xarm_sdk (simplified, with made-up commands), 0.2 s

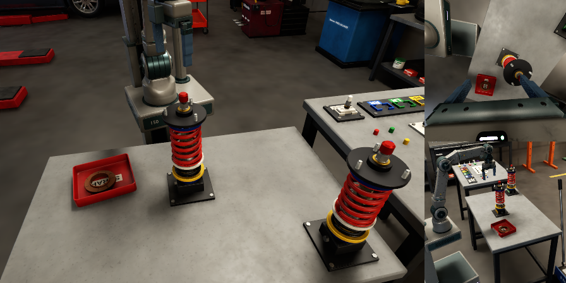R 509 -63 382, 0 -1 -100, 97 25 0, 110. Base. Camera 1134 -256 618, -71 34 -62, 43 90 0
arm.set_servo_cartesian([508.5, -62.9, 381.7, -179.9, 0.3, 104.3])
arm.set_gripper_position(850)
base.move(0.0, 0.0, 0.0)

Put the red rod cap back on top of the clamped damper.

arm.set_servo_cartesian([488.8, -59.7, 387.7, -179.6, 0.2, 104.4])
